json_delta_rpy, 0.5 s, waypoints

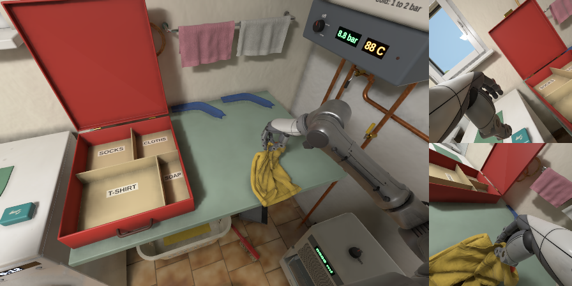R 560 -308 130, 7 6 -100, 80 60 9, 0, tips 18 48 132, 25 63 135, 7 61 135, -11 56 131. L 461 482 253, 42 6 -91, -90 -11 -42, 70, tips 12 -8 134, 25 -94 136, 7 -94 136, -11 -94 132. Base. Head -12 46. Camera 133 -15 648, 68 -14 -72, -20 -98 0

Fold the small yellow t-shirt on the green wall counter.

{"right": {"position": {"x": -23.5, "y": -21.4, "z": 4.8}, "rotation": {"roll": 5.9, "pitch": -7.6, "yaw": -1.8}, "thumb": {"thumb_x": 1.9, "thumb_y": 21.5, "thumb_z": -11.1}, "index": {"index_x": -3.1, "index_y": -17.3, "index_z": -7.2}, "middle": {"middle_x": -0.4, "middle_y": -7.8, "middle_z": -3.6}, "ring": {"ring_x": 0.0, "ring_y": -0.1, "ring_z": 0.0}}, "left": {"position": {"x": -0.6, "y": 0.7, "z": -0.2}, "rotation": {"roll": 0.1, "pitch": 0.0, "yaw": -0.3}, "thumb": {"thumb_x": 0.2, "thumb_y": -0.9, "thumb_z": 0.9}, "index": {"index_x": 0.0, "index_y": 0.4, "index_z": 0.0}, "middle": {"middle_x": -0.1, "middle_y": -0.1, "middle_z": 0.0}, "ring": {"ring_x": 0.1, "ring_y": 0.4, "ring_z": 0.0}}, "base": {"forward": -0.1, "left": 0.0, "turn_left": 0.0}, "head": {"pan": 0.4, "tilt": 0.1}}
